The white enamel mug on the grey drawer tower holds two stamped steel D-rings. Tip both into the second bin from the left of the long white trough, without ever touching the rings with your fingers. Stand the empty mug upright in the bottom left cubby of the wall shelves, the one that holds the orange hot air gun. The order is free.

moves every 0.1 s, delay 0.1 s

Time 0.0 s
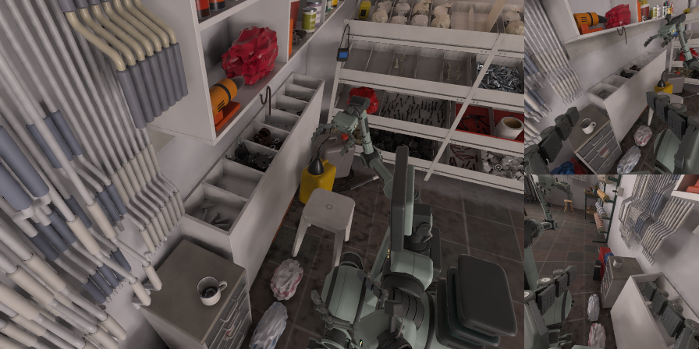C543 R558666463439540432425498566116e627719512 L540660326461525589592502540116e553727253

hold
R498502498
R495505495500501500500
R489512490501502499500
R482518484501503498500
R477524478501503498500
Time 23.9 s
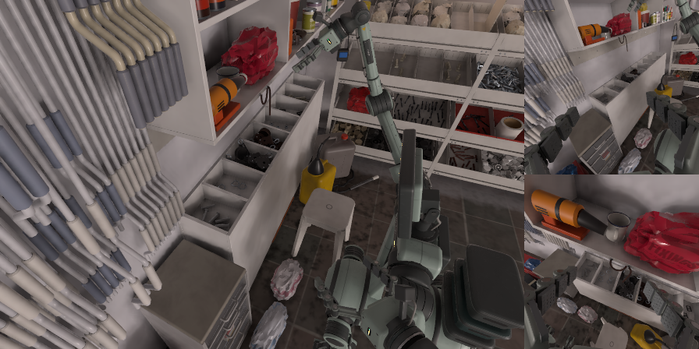C543 R527596495426565514518500598116e608633491 L540645326461525589592502540116e553712253

hold
hold
hold
hold
hold
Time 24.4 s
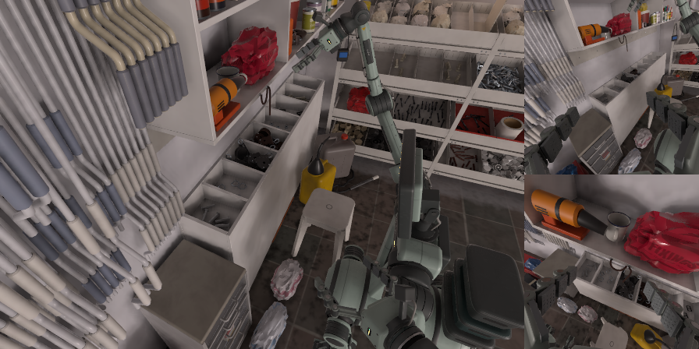C543 R527596495426565514518500598116e608633491 L540645326461525589592502540116e553712253

hold
hold
hold
hold
hold
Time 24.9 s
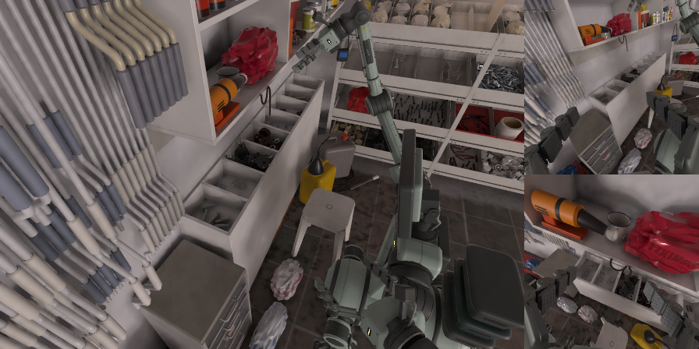C543 R527596495426565514518500598116e608633491 L540645326461525589592502540116e553712253

done
